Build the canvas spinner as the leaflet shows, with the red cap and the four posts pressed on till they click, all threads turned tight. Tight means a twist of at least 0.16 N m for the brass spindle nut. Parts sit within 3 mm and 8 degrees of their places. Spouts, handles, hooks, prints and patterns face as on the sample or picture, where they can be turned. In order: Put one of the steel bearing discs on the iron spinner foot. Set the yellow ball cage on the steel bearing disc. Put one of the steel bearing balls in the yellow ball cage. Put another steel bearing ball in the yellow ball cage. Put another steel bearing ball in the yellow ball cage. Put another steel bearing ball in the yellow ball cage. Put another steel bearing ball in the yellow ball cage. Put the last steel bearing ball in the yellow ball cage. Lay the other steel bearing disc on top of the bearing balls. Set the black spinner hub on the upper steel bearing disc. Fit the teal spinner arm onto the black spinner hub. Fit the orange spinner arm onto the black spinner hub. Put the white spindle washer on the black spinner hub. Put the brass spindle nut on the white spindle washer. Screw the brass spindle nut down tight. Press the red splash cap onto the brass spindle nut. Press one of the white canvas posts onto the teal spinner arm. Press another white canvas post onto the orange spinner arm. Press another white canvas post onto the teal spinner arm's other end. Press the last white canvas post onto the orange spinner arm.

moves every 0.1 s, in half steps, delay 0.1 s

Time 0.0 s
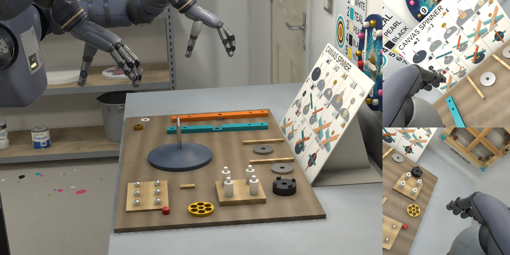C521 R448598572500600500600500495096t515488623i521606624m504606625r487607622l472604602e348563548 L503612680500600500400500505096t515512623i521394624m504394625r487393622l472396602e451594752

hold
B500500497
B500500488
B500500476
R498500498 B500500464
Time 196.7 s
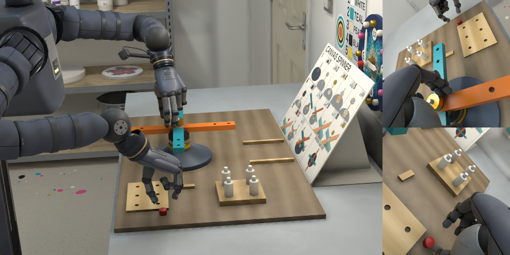C521 R473668574500600500594500534018t515523624i515570625m506544575r490540567l478539559e382610526 L471651659499600503466497594048t515483624i524423626m507418626r490459566l479461560e452609759

L507500531500490500500m499508498
L524502536500490500500m499505499
L542504532502488500500m498503500
L554506515502488502500m498499501
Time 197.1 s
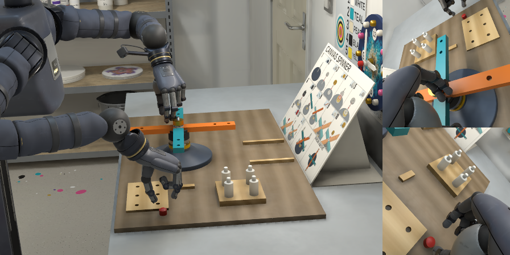C521 R473668574501600500594500534018t515523624i515570625m506544575r490540567l478539559e382611526 L472650666499600502459498591042t515483624i524423626m507429624r490459566l479461560e449608765

L552506495502490502500m498497501
L540502482500490500500m499497501
L527502473500490500500i500492501m501497501
L513502467500490500500i501489501
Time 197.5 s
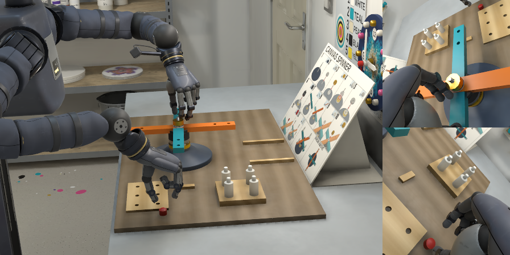C521 R473668574500600500594500534018t515523624i515570625m506544575r490540567l478539559e382611526 L481651665498600502452497588039t515483624i523432624m505426625r490459566l479461560e450608763

L498502460500490500500i501488501m501498500
L479500456500492500500i502491501
L474500462502494500500
L486500481i501501500
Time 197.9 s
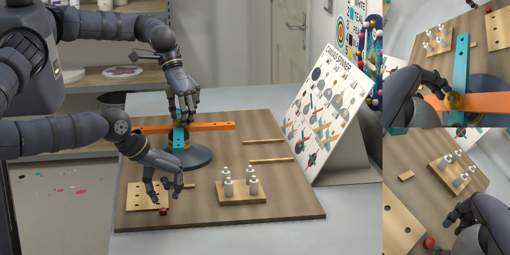C521 R473668574500600500594500534018t515523624i515570625m506544575r490540567l478539559e382611526 L480651657498600502446497584046t515483624i524419626m506424625r490459566l479461560e454609756

Li500504499
L502500502i499505499
Li499503500
hold
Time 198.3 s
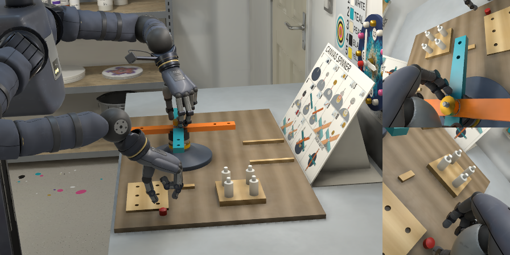C521 R473668574500600500594500534018t515523624i515570625m506544575r490540567l478539559e382611526 L479651656498600503446497584044t515483624i524423625m506423625r490459566l479461560e455609754

L496500498
L476500502
L454500505
L455500511e492498519
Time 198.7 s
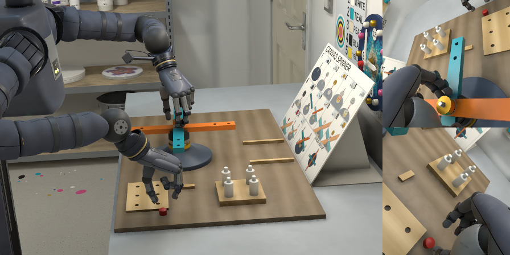C521 R473668574500600500594500534018t515523624i515570625m506544575r490540567l478539559e382611526 L476651656498600503446497584046t515483624i523424625m506420626r490459566l479461560e454609755

L464502518m500506499e490496521
L479500526m499509499
L491500533m499510498
L510500541m499507499
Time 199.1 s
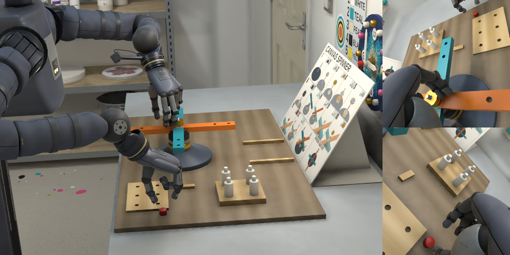C521 R473668574500600500594500534018t515523624i515570625m506544575r490540567l478539559e382611526 L469651659498600503446497584045t515483624i523424625m507422626r490459566l479461560e452609758

L527500545
L546502531m498501500
L555504510500498502500m499498501
L550502493m499497501
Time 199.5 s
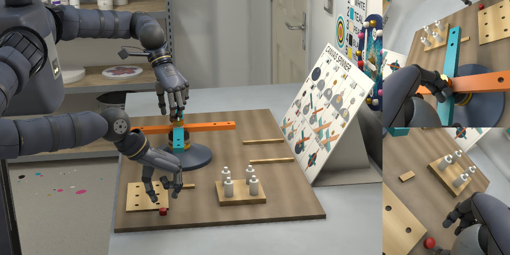C521 R473668574500600500594500534018t515523624i515570625m506544575r490540567l478539559e382611526 L475651666498600502446497584040t515483624i523427625m506429624r490459566l479461560e449608764

L538502482i500494501m500496501
L523502471i501490501
L510502465i502488501m501498500
L491500457i503489501
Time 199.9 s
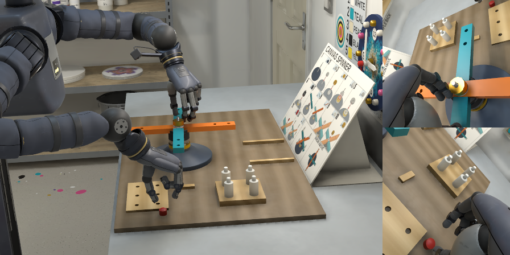C521 R473668574500600500594500534018t515523624i515570625m506544575r490540567l478539559e382611526 L482651663498600502445497583042t515483624i522427625m506425625r490459566l479461560e451608761

L475498456i502494500
L457498474i501499500e510496481
L447500495i499503500
L455500511i499505500m500501500
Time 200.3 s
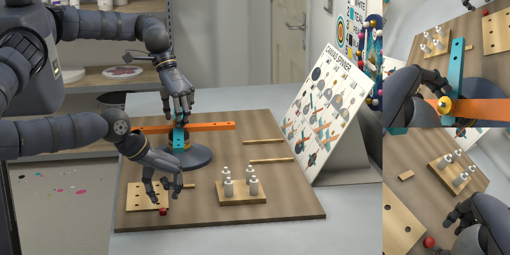C521 R473668574500600500594500534018t515523624i515570625m506544575r490540567l478539559e382611526 L476651655498600503445497584048t515483624i525419626m506421626r490459566l479461560e455608755

L464502520m500506499
L479502526m499508499
L491500531m499509498
L510500539m499506499
